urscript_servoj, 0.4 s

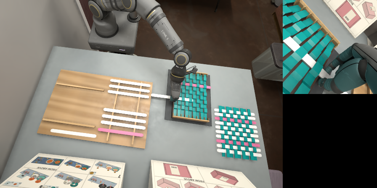R joints -61 50 -16 62 -24 49 68, 486 424 37, 1 0 -100, 100 -3 1, 5, tips 12 28 105, 13 53 105, 5 37 61. Torso joints 476. Base. Camera 717 257 690, -33 1 -94, -10 99 5
servoj([-1.0724, 0.8729, -0.2808, 1.0798, -0.4234, 0.8560, 1.1898])
rq_move(239)
set_thumb([0.012, 0.028, 0.105])
set_index([0.013, 0.053, 0.105])
set_middle([0.005, 0.037, 0.061])
set_torso([0.476])
set_base([0.000, 0.000, 0.0000])

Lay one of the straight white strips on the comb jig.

rq_move(222)
set_thumb([0.012, 0.024, 0.105])
set_index([0.013, 0.058, 0.105])
